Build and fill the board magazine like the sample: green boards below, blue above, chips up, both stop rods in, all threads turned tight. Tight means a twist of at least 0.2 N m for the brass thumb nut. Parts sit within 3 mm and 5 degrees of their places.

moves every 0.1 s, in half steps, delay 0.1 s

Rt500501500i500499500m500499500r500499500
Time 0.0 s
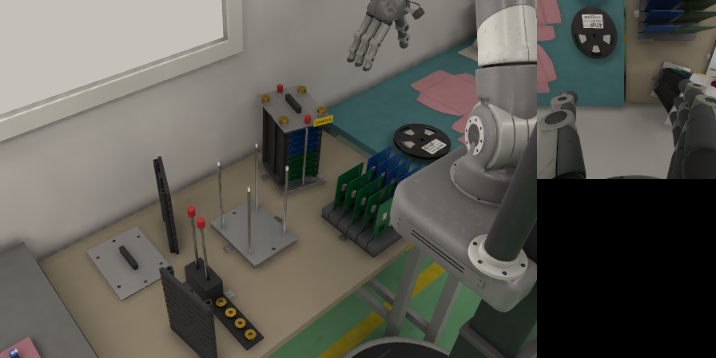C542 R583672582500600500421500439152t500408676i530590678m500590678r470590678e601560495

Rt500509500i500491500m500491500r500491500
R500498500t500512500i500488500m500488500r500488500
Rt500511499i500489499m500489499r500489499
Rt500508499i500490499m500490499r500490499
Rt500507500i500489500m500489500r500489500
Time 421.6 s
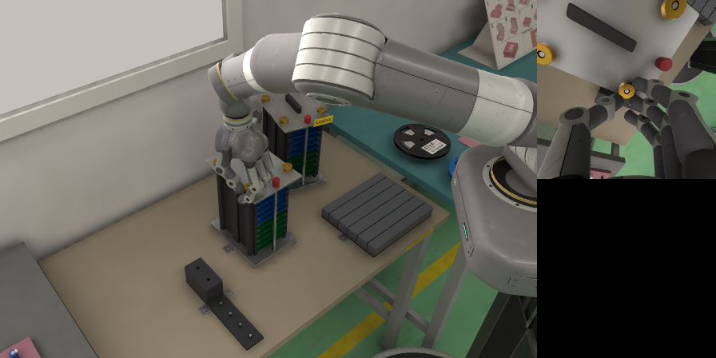C542 R491702470507600497590493456009t500483675i530518678m500515678r470508675e525582398

Rt500491501m500509500r500512502
Rt500491501i500504501m500505501
Rt500493501m500501501r500505502
Rm500499500r500503501
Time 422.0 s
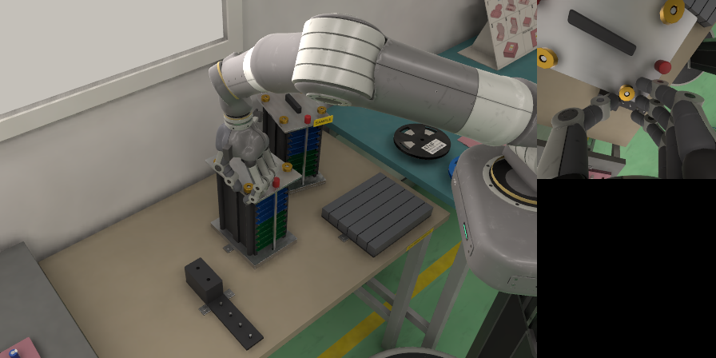C542 R491702471507600497590493456027t500474675i530523678m500525678r470520677e525582398

R500498500t500499501
R500496500t500503500
hold
R501498498
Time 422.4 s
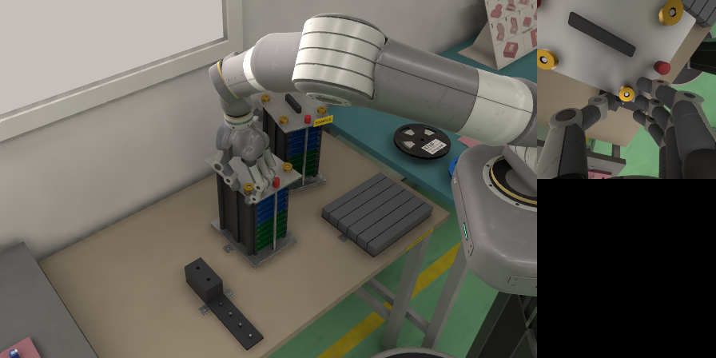C542 R491702471507600497589493456029t500471676i530524678m500524678r470523678e525582398

Rt500502500
hold
R500498500
R500486500t500501500
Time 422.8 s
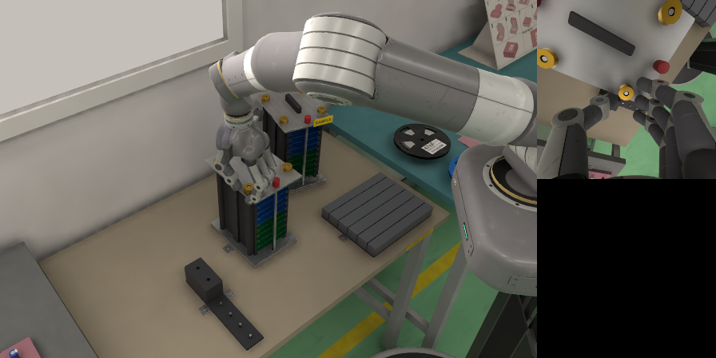C542 R491701471507600497590493456027t500473676i530524678m500524678r470523678e525581397

R499472502500498500500
R496462507500488500500
R488458516499472502500
R470462543499446502500
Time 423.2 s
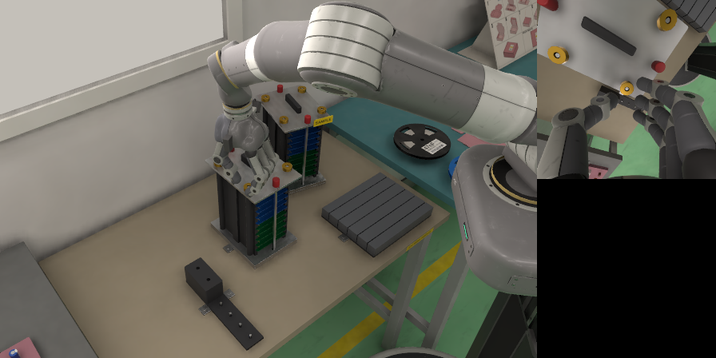C542 R490695472507600498592493462026t500474676i530524678m500524678r470523678e526578398

R452474570500420500500
R442500584500408500500
R441522581500408500500
R457536558499428502500
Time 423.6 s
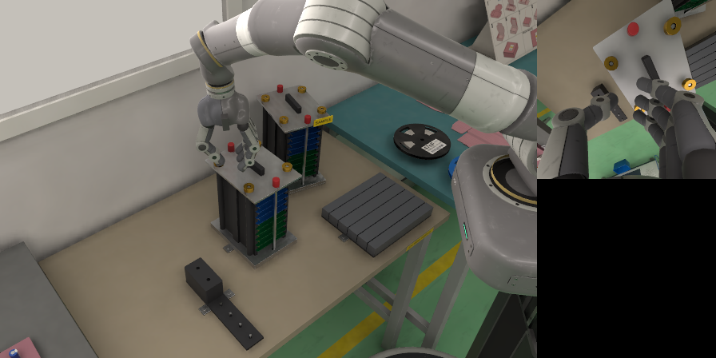C542 R480692487507600502597493522026t500474676i530524678m500524678r470523678e526576412

R476542530499454502500
R489538510501478503500
R497530501
R501516498
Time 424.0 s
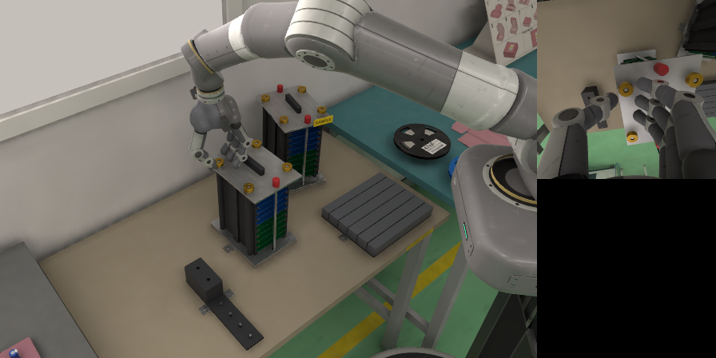C542 R475700494506600503586493551026t500474676i530524678m500524678r470523678e523583423

hold
hold
hold
hold
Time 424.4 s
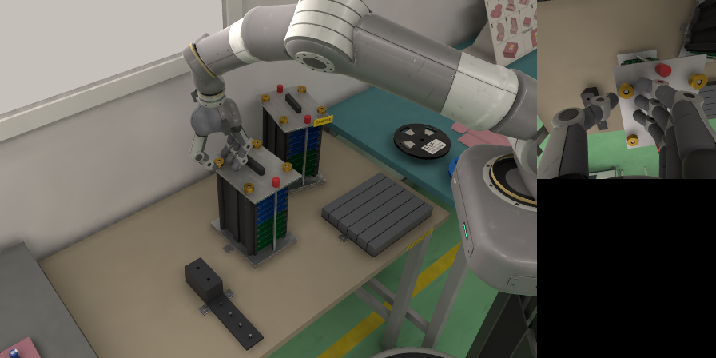C542 R475701494506600503586494550026t500474676i530524678m500524678r470523678e523583423

R500504500
R500506500501500498500
hold
R498502499t500505500i500495500m500496500r500496500
Ri500494500r500495500
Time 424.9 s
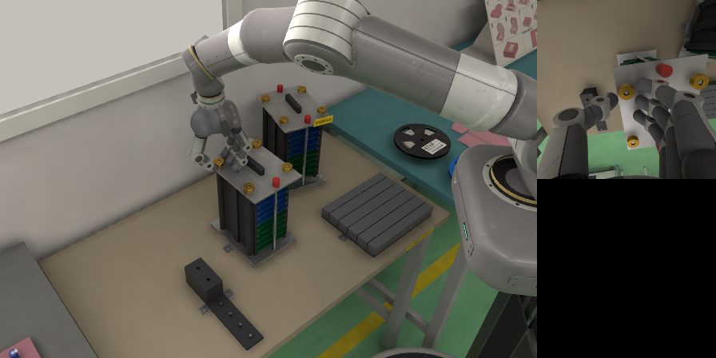C542 R475702494506600504586493550026t500474676i530524678m500524678r470523678e523584423

Rt500506500i500494500m500496500r500495500
Rt500506500i500494500m500496500r500495500
Rt500505500i500494500m500496500r500495500
Rt500500499m500496500r500495500
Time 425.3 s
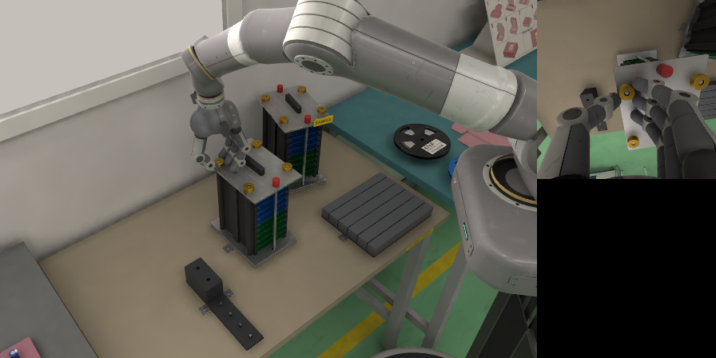C542 R475702494506600504586493550016t500480676i530517678m500519678r470518678e523584423

R502500501m500496500
Rt500503499i500498499m500501500r500500499
Rt500511497i500496498m500498499r500497499
Rt500518494i500492497m500494498r500494498
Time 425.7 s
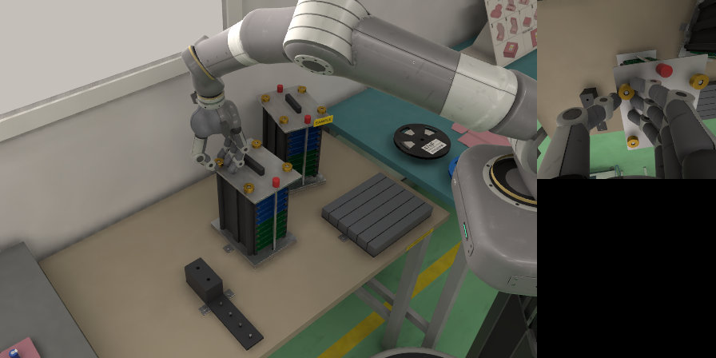C542 R475702494506600504586493550013t500480676i530514679m500516678r470513678e523584423

Rt500521491i500489496m500490496r500491497
Rt500518492
Rt500516493i500488495
Rt500513494i500490496m500492497r500500499
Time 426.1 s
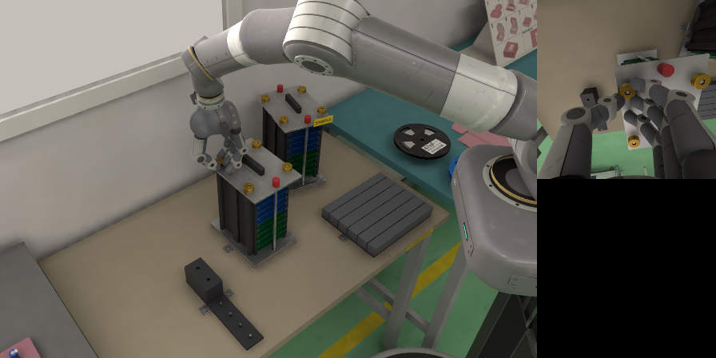C542 R475702493506600504586493550006t500486675i530514678m500515677r470506675e523584423

R501500503500502500500t500512495i500490497m500493498r500501501
R501500503500512500500t500511496i500491497r500502501
R499500502500522500500m500494498
R496500502500536500500t500510496
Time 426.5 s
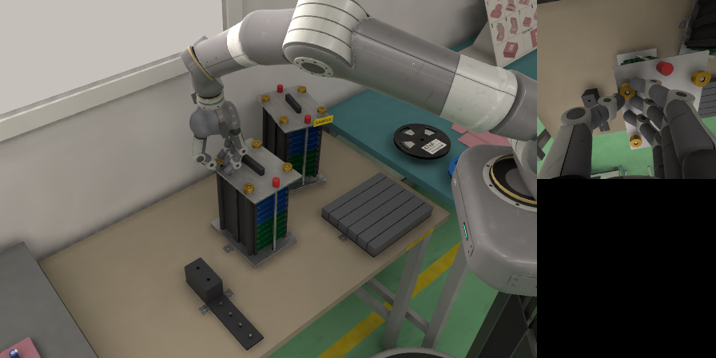C542 R475702493507600504589493545006t500485675i530514678m500515678r470506675e523585422

R496500502500548500500t500509496i500492497r500501500
R495500504500556500500t500508497m500495498r500502501
R493500505500564500500i500493498
R494500506500566500500t500508497
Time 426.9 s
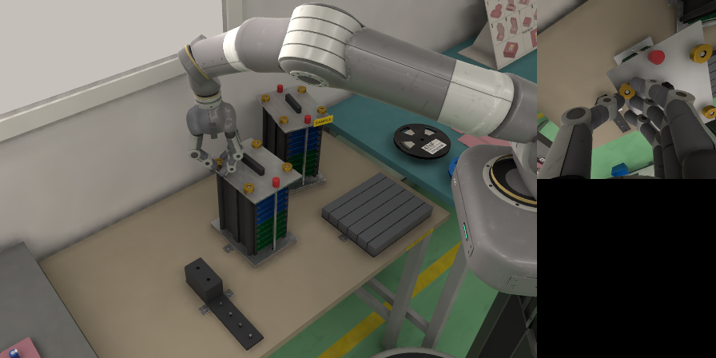C542 R473702493507600501599493510007t500485675i530514678m500515678r470508676e521588421

R496500507500566500500t500508497
R496500507500562500500t500508497r500501500
R499500506500554500500t500506497i500495498m500495498
R502500504500532500500t500503499i500499499m500498499
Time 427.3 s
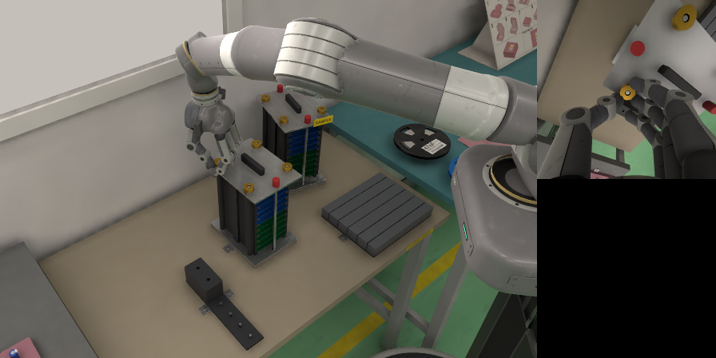C542 R472702493507600497594493465009t500484676i530514679m500516678r470509676e520594421

Rt500500499i500500499m500502501
Rt500498500i500502500m500505501r500502500
Rt500497500i500503500m500506501r500503500
R503500506t500496500i500504500m500506500r500505500
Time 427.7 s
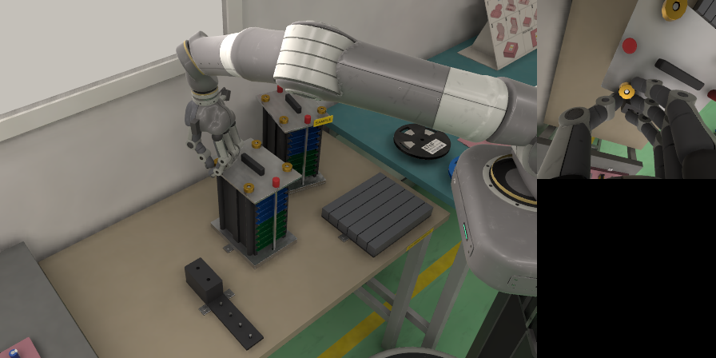C542 R471702493506600496590493457012t500482676i530516679m500517678r470510676e519595421

Rt500492500i500509500m500507500r500511501
Rt500492500i500507500m500503500r500511502
Rt500493499
Rt500495499i500501500r500504501
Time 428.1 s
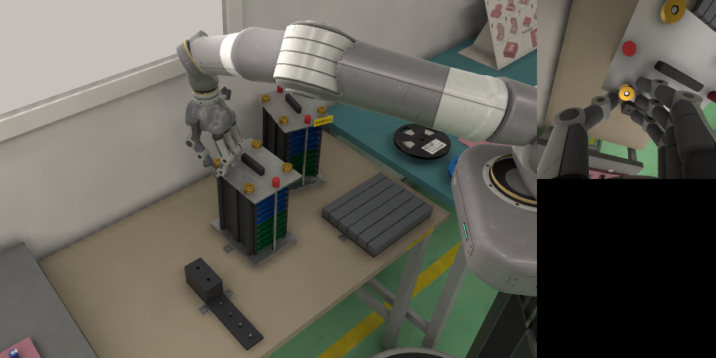C542 R472702494506600497590493457026t500474676i530523679m500524678r470520677e519595421

R500500500500496500500r500502500
R504498498500468500500t500499500
R506494497500438500500t500502500r500501500
R509494496500416500500t500503500e507472495
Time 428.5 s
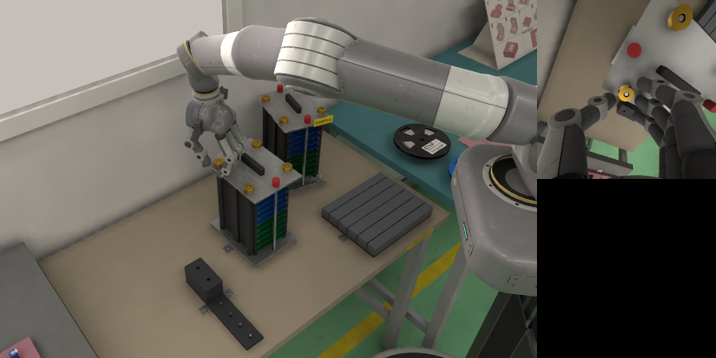C542 R472702494507600498596493473029t500471675i530524679m500523678r470523678e520594421

R511498497500406500500
R510500499500410500500
R509500501500424500500
R506500501500456500500
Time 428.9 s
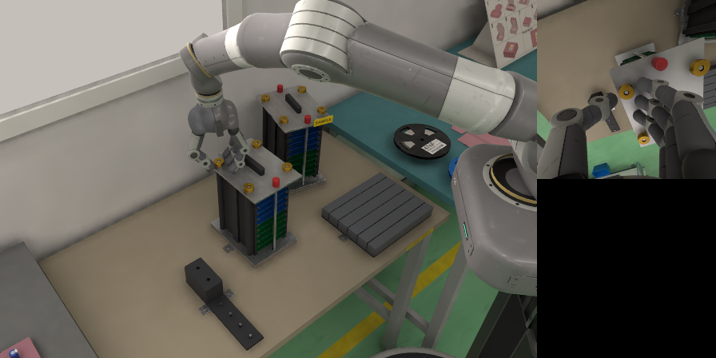C542 R475701493507600503592493539026t500474675i530524679m500523678r470523678e522587422

R502500501500486500500
hold
hold
hold
R502500501500502500500
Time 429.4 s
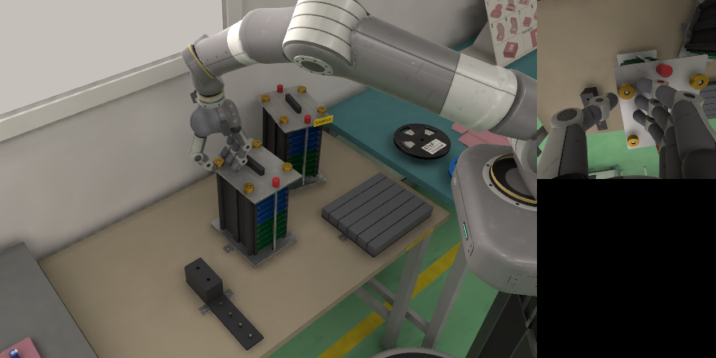C542 R475702494506600503586493550026t500474675i530524679m500523678r470523678e523584422

R502502501
R500502500t500503500i500495499m500496500r500496500
R500502500i500494499m500495500
Rt500504501i500494500m500495500r500495500
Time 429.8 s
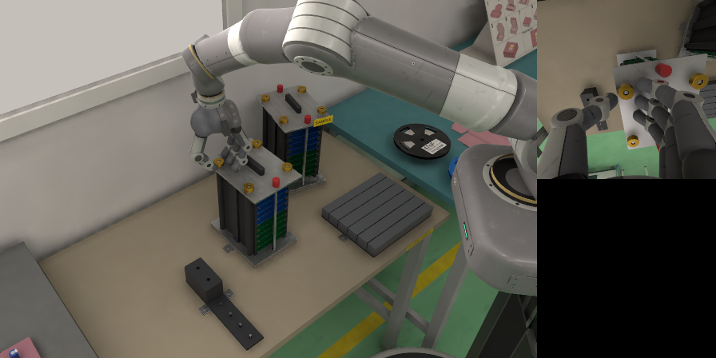C542 R475702494506600503587493550025t500474675i530523678m500523678r470523678e523584423

R500500500t500503501i500495500m500495500r500495500
Rt500504500i500495500m500495500r500495500
Rt500505500i500495500m500495500r500495500
Rt500505500m500500499r500496500
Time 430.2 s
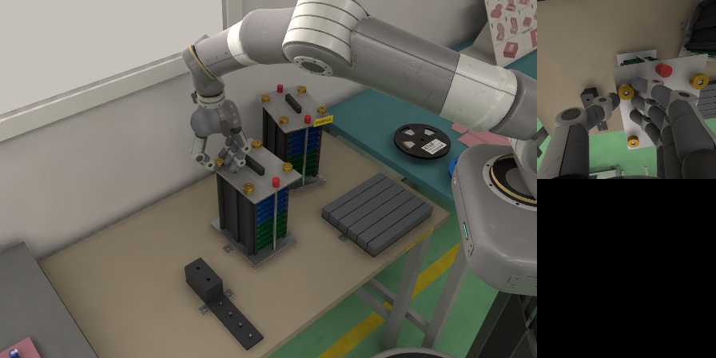C542 R475702494506600503587493550015t500478676i530516678m500517678r470516678e523585423

Rt500501500i500499500m500499500r500501500
Rt500507497i500497498m500495498r500498499
Rt500514494i500493497m500490497r500494498
Rt500513494r500494498
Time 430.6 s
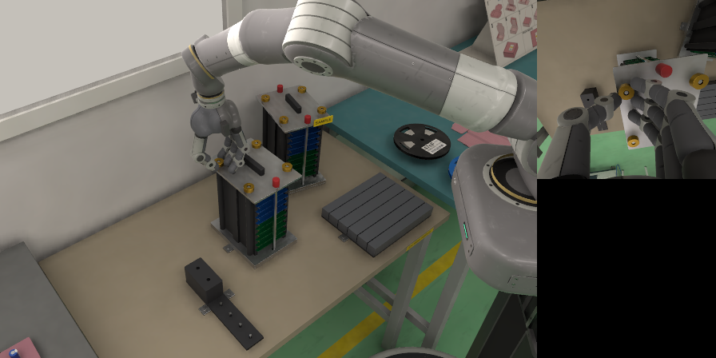C542 R475702494506600503587493550013t500480676i530514678m500516678r470514678e523585423

Rt500513495i500492497m500491497r500495498
Rt500514495i500491497m500490497r500496499
Rt500515493i500490496m500489496r500497498
R502498501500502500500t500517493i500489496m500488496r500497499
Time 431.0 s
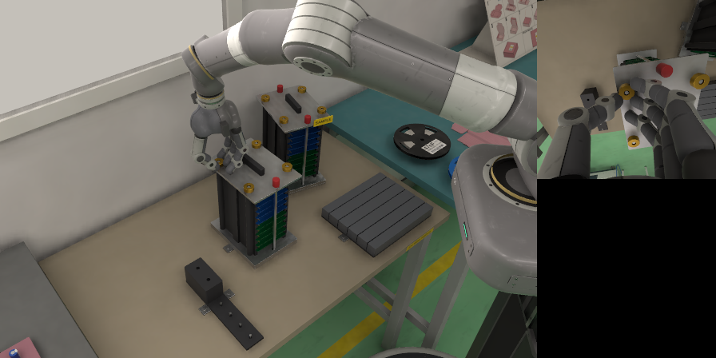C542 R475702493506600503587493549009t500483675i530514678m500515678r470508676e523585422

R499498502500512500500
R497498501500526500500r500498500
R495498501502546501500r500499500
R492498502502564501500
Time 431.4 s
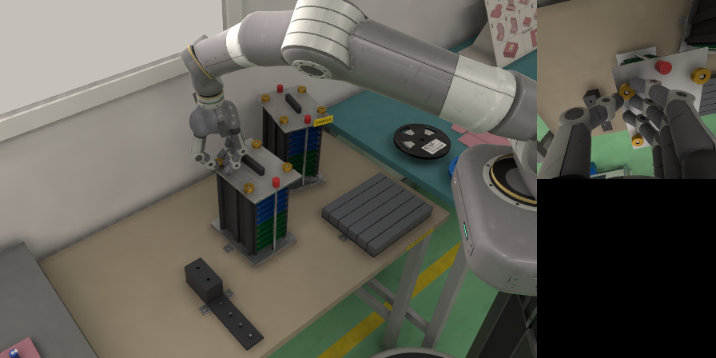C542 R475702493507600502591493540007t500484675i530513678m500514678r470505675e522586422

R493498505500572500500t500513494r500501500
R492498507500566500500t500510495i500492497m500491496
R496498507500542500500t500509496i500493498m500492497r500502501
Rt500508497r500502501
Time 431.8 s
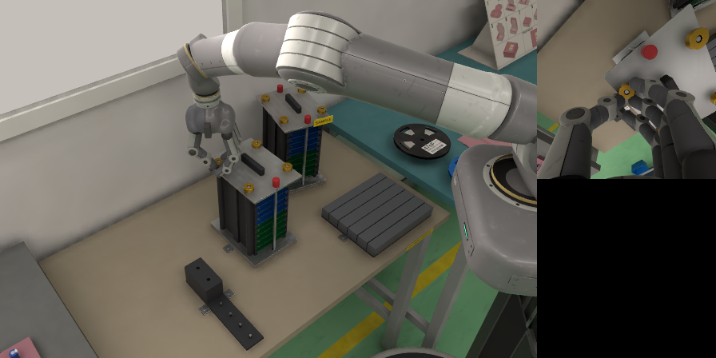C542 R473702493507600499599493493004t500486674i530513678m500513678r470505675e520592421

Rt500507497m500493498
Ri500493497
R500498507502506501500t500506497r500502500
R499498509502522501500m500494497
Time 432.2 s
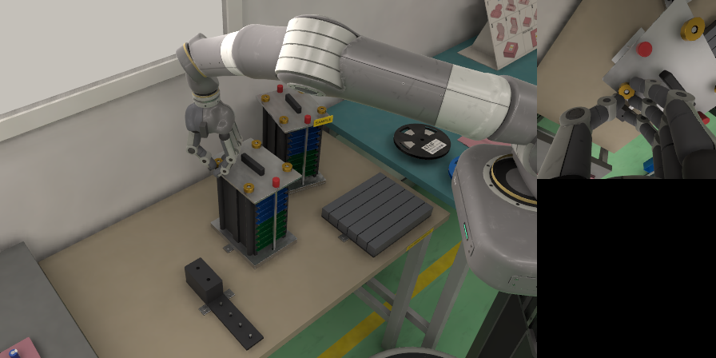C542 R473702493507600499599492487004t500485675i530513678m500513678r470506675e520592421

R497498510500536500500i500494498r500501501
R497498510500542500500t500507497i500493497m500493497
R498498511500540500500t500506498i500494498m500494498r500499500
R500498512502526501500t500502499i500496499m500499500r500500499
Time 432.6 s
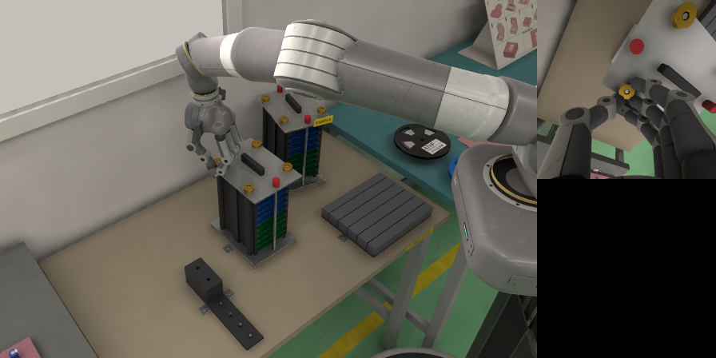C542 R472702493507600497594493466004t500485674i530515678m500513678r470508676e519594420

Rt500499500i500499499m500504501r500501499
Rt500497500i500500499m500505501r500503500
R506500510t500496500i500501499m500506501r500504500
Rt500495500i500502499m500506500r500505500
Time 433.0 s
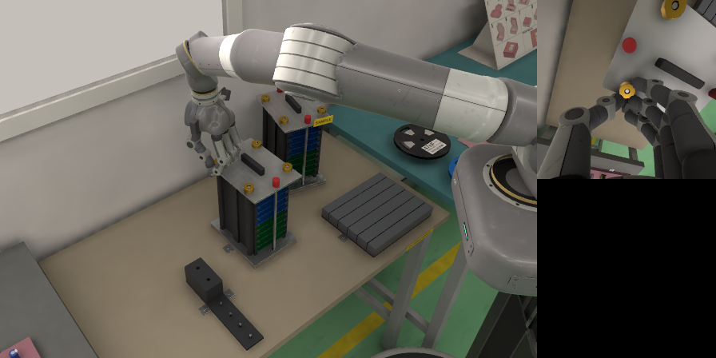C542 R471702493506600497590493456007t500484675i530517679m500514678r470509675e519595420

Rt500491501i500507500m500510500r500511502
Rt500490501i500506500m500508499r500511502
Rt500490501m500505500
Rt500491501m500501500r500505501
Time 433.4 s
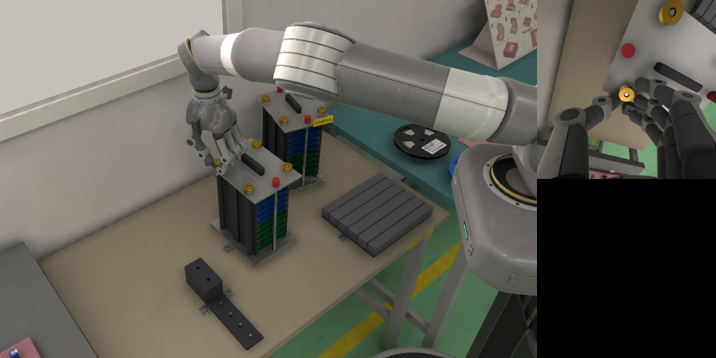C542 R472702494506600497589493456023t500477675i530522678m500523678r470518677e519595421

Rm500499500
R499500497t500495501
R498498499m500499500
R498498499t500498501
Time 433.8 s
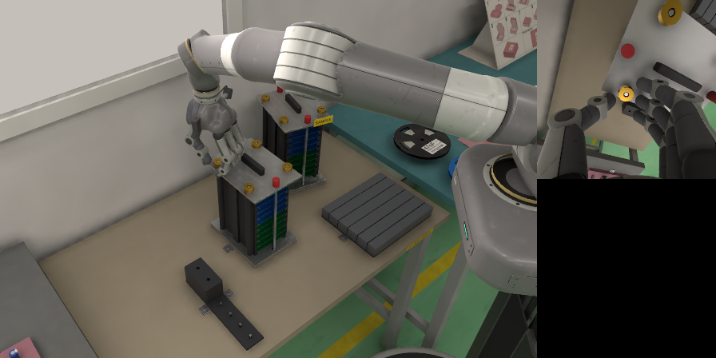C542 R472702494506600497589493456031t500470675i530523678m500524678r470523678e519595420

R500498500t500504500
Rt500506500
hold
R500500500500494500500
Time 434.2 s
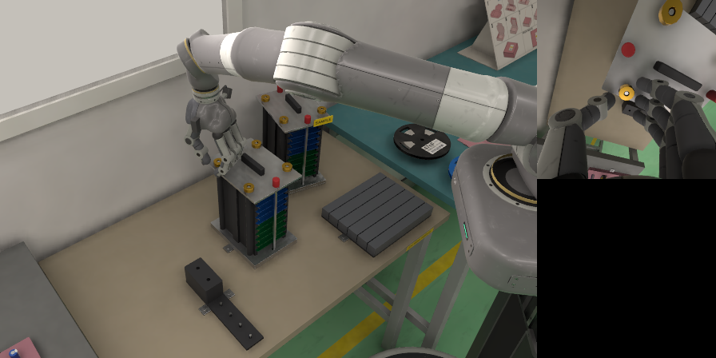C542 R472701494506600497589493456029t500471676i530523678m500524678r470523678e519595421

R504500498498466499500
R507500495498436499500
R510500494500414500500
R512500495500404500500
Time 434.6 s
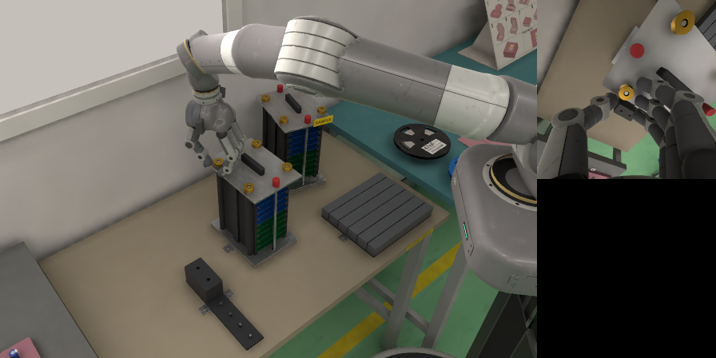C542 R473701494507600498598493480026t500474676i530523678m500524678r470523678e520592421

R510498499500410500500
R509500501500426500500
R506502501500456500500
hold
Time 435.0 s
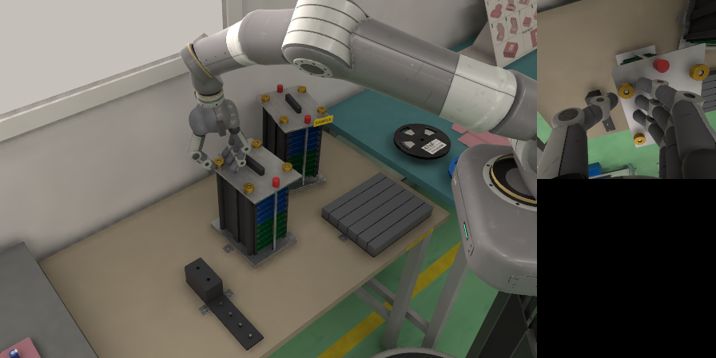C542 R475701493507600503589493545026t500474676i530523678m500524678r470523678e523584423

R500502500
Rt500504500i500496500m500496500r500497500
R500502500t500505500i500495500r500496500
Rt500505500i500495500m500496500
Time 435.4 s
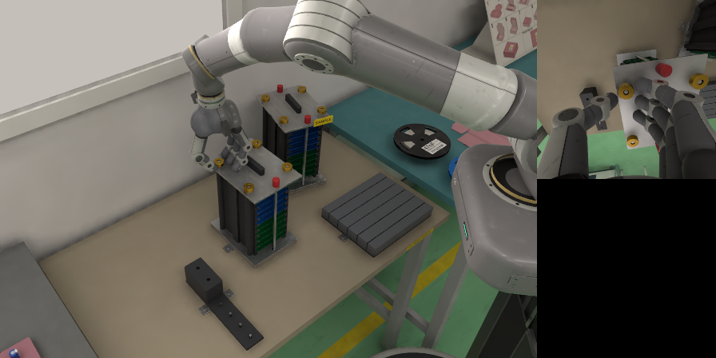C542 R475702493506600503586493550025t500475676i530523678m500523678r470523678e523584423

Rt500505500i500495500m500495500r500496500
Rt500505500i500495500r500496500
Rt500501500i500495500m500495500r500496500
Rt500499500i500496500m500495500r500496500
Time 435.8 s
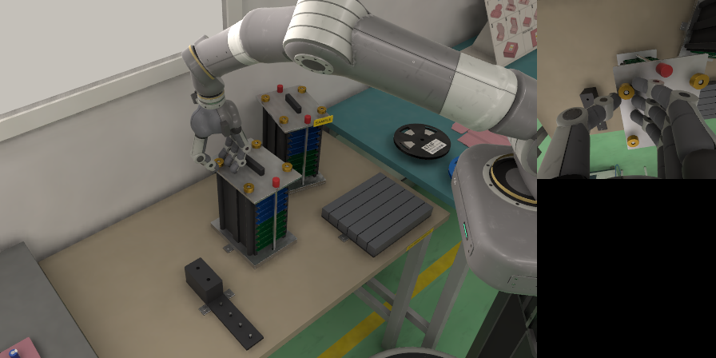C542 R475702493506600503586493550014t500480676i530516678m500518678r470518678e523584423

Rt500502499i500499499m500501500r500501500
Rt500510496i500497498m500498499r500498499
Rt500518493i500493497m500495497r500495498
Rt500521491i500490496m500491496r500491497
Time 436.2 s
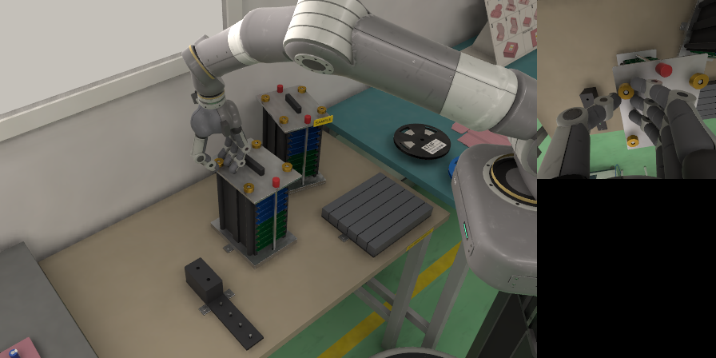C542 R475702493506600503586493550012t500480676i530515678m500516678r470515677e523584423

Ri500489496m500490496
hold
Ri500488495
R501498503500502500500i500488496
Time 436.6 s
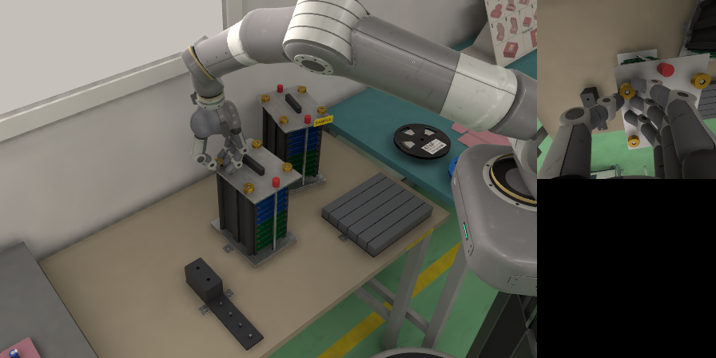C542 R475702493506600503586493550007t500484675i530515678m500515677r470507675e523584423

R499498502500512500500t500517493
R499498502500528500500
R496498502500548500500
R494498503500564500500
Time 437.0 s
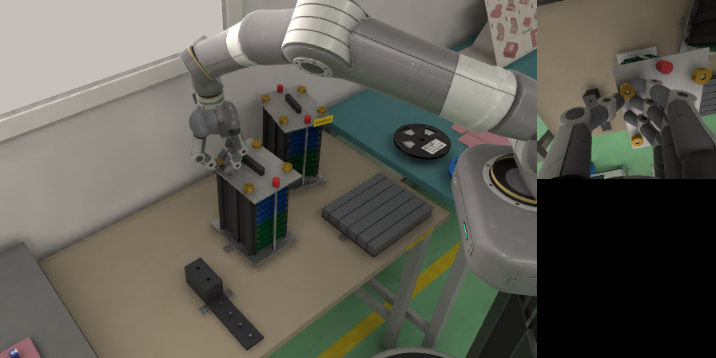C542 R475702493507600502591493541006t500485675i530515678m500515677r470507675e522585422

R494498506500572500500t500515493i500489496m500492497
R493498508502568501500t500512494m500495498r500501500
R498498508502542501500t500510495i500491497m500496499
R500498507500516500500t500509496r500502501
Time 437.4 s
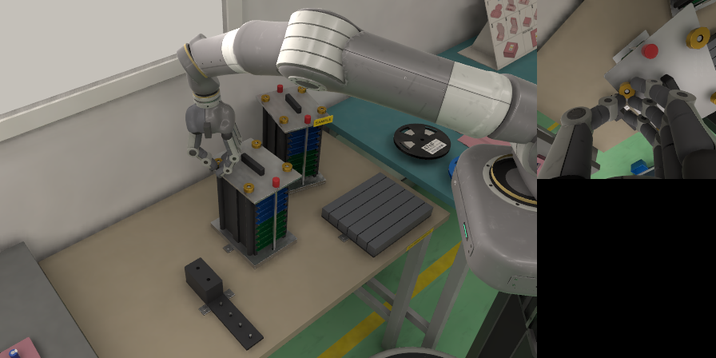C542 R473702492507600499600493493002t500487674i530514678m500513676r470507675e520591421

Re497508501
Rt500507497i500491497r500502501
hold
R503498506500504500500
